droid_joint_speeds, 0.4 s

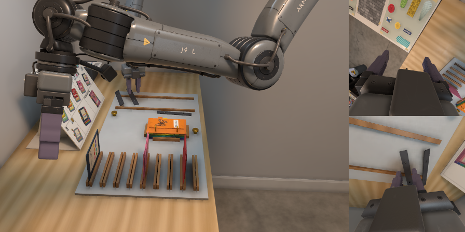R joints 50 67 -124 86 -21 -16 22, 218 -515 883, -1 -10 -99, 100 -8 0, 29. L joints 33 9 -11 79 -28 -99 24, 635 266 1177, 25 28 -93, -12 -94 -31, 94. Torso joints 786. Base. Camera 657 779 1496, -39 -78 -48, -90 43 4

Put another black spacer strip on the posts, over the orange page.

[-0.19, -0.23, 0.03, -0.32, 0.13, 0.10, 0.05, 0.69, 0.00, 0.00, 0.00, 0.00, 0.00, 0.00, 0.00, 0.00, 0.000, 0.000, 0.000, 0.000]
